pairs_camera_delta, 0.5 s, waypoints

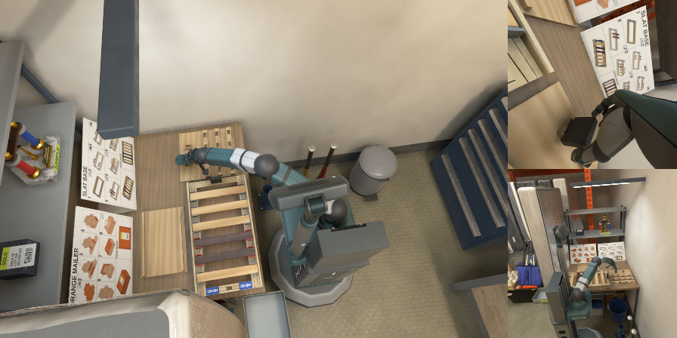R -345 -47 1749, -3 -7 100, -99 12 -2, 45, tips 15 6 125, 15 88 125, 6 43 74. Base. Camera 1640, -3 -40 -91

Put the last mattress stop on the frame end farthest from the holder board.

position x=+0 y=+0 z=+0 rotation rx=-0.4 ry=+0.1 rz=+0.3 grip=-8 thumb thumb_x=+0 thumb_y=+4 thumb_z=+0 index index_x=+0 index_y=-8 index_z=+0 middle middle_x=+0 middle_y=+0 middle_z=+0 | base forward=+0 left=+0 turn_left=+0.0
